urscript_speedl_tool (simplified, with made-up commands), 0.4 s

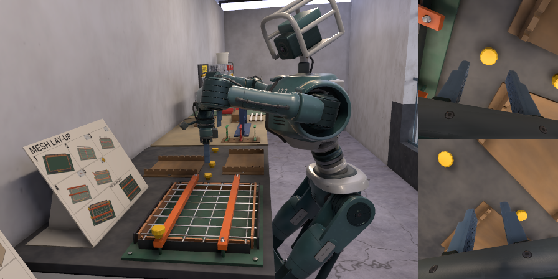R 17 273 1532, 0 100 0, 73 0 -69, 34. L -24 353 1246, 0 100 -1, -2 1 100, 52. Base. Camera 436, -1 22 98, 100 5 0

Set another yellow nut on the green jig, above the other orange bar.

right: speedl(in_tool([0.000, 0.000, 0.000, 0.00, 0.00, 0.00]), a=5)
right: rq_move(177)
left: speedl(in_tool([0.000, 0.002, 0.029, 0.00, 0.00, 0.00]), a=5)
left: rq_move(149)
set_base([0.000, 0.000, 0.000])
